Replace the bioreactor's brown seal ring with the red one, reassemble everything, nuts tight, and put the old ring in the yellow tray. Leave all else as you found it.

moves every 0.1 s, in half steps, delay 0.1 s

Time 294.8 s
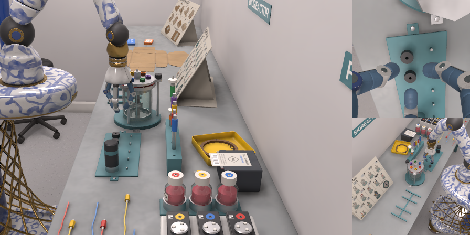C524 R455640570500600499592500461034t500475647i521512647m478512647e418508591

R489576487502420501500
R494554494500446500500
R497528501501472498500
hold
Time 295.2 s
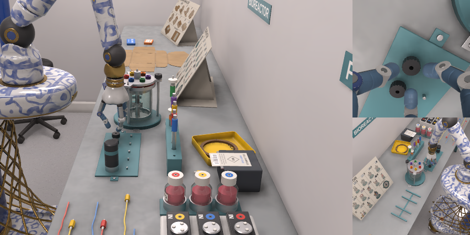C524 R453652568500600500600500504034t500475647i521512647m478512647e426514582

R498500499500500500500
hold
R500498500
R500500500
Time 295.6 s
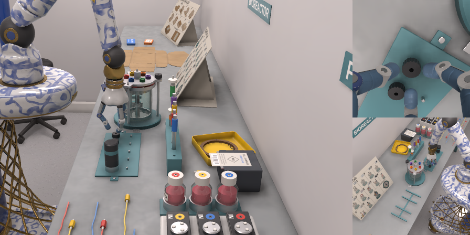C524 R453652568500600500600500504034t500475647i521512647m478512647e426514582

R501514498
R501528498
R501532498
R500530500
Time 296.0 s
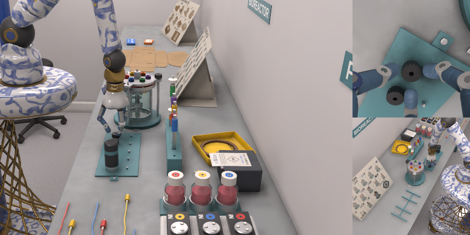C524 R453657568499600500600501504034t500475647i521512647m478512647e430518580

R502518501
hold
hold
hold
hold
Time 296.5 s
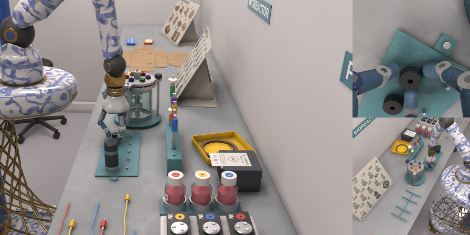C524 R454660568500600500600500504034t500475647i521512647m478512647e431519580

Rt500503500i497498500m503499500
Rt500505500i496497500m505497500
Rt500505500i496497500m505497500
Rt500505500i495497500m505497500
Rt500505500i495497500m506497500
